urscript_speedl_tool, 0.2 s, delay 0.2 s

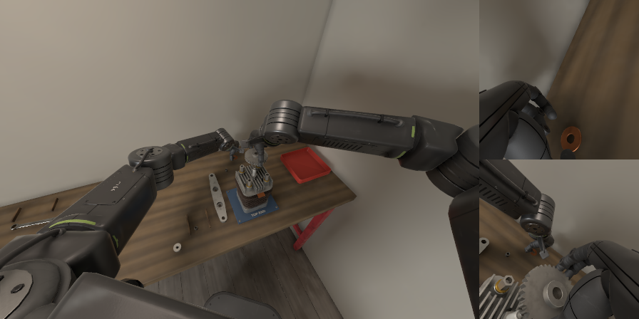R 53 366 371, 0 100 -1, -23 1 97, 61, tips 13 2 105, 20 76 106, 5 75 105, -8 34 48, -18 34 43. L -25 592 594, 0 100 0, -30 0 -95, 24, tips 13 -13 91, 14 -65 91, 5 -36 62, -9 -34 55, -18 -33 50. Base. Camera 1427, 0 72 69, 100 0 0

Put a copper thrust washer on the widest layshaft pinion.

speedl(in_tool([0.000, 0.000, 0.000, 0.00, 0.00, 0.00]), a=5) # right
rq_move(107) # right
set_thumb([0.000, 0.000, 0.000]) # right
set_index([0.000, 0.000, 0.000]) # right
set_middle([0.000, 0.000, 0.000]) # right
set_ring([0.000, 0.000, 0.000]) # right
set_little([0.000, 0.000, 0.000]) # right
speedl(in_tool([0.000, 0.000, 0.012, 0.00, 0.00, 0.00]), a=5) # left
rq_move(201) # left
set_thumb([0.000, -0.010, 0.000]) # left
set_index([0.000, 0.010, 0.000]) # left
set_middle([0.000, 0.000, 0.000]) # left
set_ring([0.000, 0.000, 0.000]) # left
set_little([0.000, 0.000, 0.000]) # left
set_base([0.000, 0.000, 0.00])
